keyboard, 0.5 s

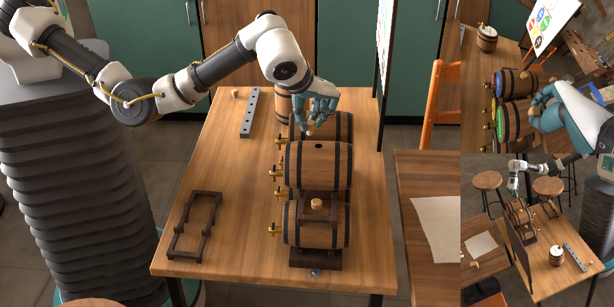R 112 599 874, -3 100 -1, 76 3 65, 16, tips 15 30 124, 24 61 125, 6 61 125, -10 43 56, -22 42 51. Base. Camera 918, -6 60 79, 100 10 0

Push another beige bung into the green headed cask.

> d15 f13 s8 i1 q5 l2 x15
